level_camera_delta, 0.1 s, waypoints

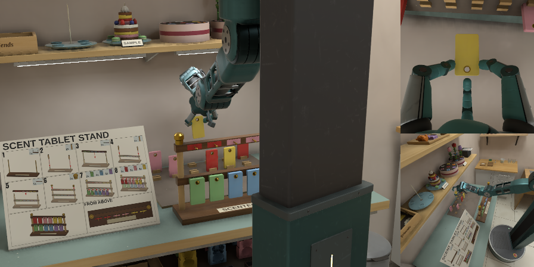R -28 462 1805, -25 65 72, -94 -34 -2, 45, tips 0 -34 152, 29 17 152, -22 12 150. Base. Camera 667, -1 28 96, 100 3 0

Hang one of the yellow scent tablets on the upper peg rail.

R558477460499500495486t500507498i492496497m500500500 B500500500
